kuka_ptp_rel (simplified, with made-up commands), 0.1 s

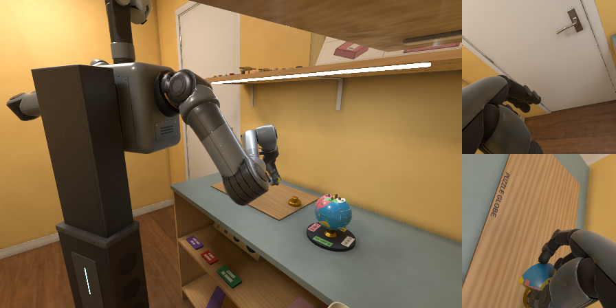R joints -19 41 -2 130 27 -77 -22, 413 -384 137, -3 -46 -89, 79 53 -30, 11, tips 16 37 123, 28 87 110, 6 44 74, -15 76 121. L joints -30 75 55 131 84 -83 23, 417 444 437, 0 -1 -100, -100 -1 0, 96, tips 17 13 122, 29 -106 123, 6 -107 125, -18 -107 121. Torso joints 779. Base. Camera -484 -598 495, 88 41 -25, 42 -91 -1

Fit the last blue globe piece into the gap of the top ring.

R: PTP_REL {A1 0.80, A2 -0.97, A3 2.77, A4 -0.46, A5 -1.12, A6 -3.96, A7 5.56}
R: GRIP(0.0)
L: PTP_REL {A1 0.02, A2 0.07, A3 -0.05, A4 -0.04, A5 0.00, A6 0.03, A7 0.03}
